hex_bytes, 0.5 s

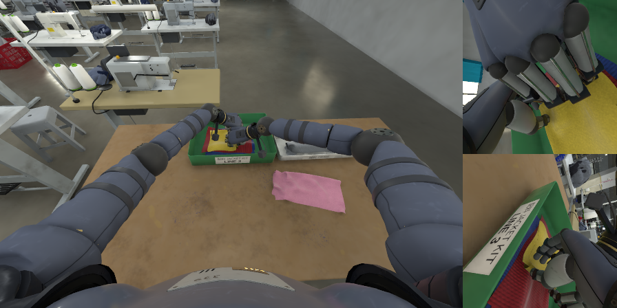R 19 569 504, -4 89 45, -100 -2 -6, 15, tips 15 32 125, 21 62 125, 4 62 126, -13 62 122, -27 64 109. L 12 570 604, -1 89 45, -100 3 -7, 16, tips 15 -31 125, 21 -62 125, 4 -62 125, -13 -62 122, -27 -64 109. Base. Head 0 52. Camera 620, 0 79 61, 100 0 0

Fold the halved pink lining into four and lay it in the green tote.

7FD78D7F1800800800BDA7FA7C17FF8018347FF7FF8347FF80083A8007F983C8007F378F7F6800800800BAC7FE8248007FF7D37FF7FF7CF8008007D08008017D0800800800800800800
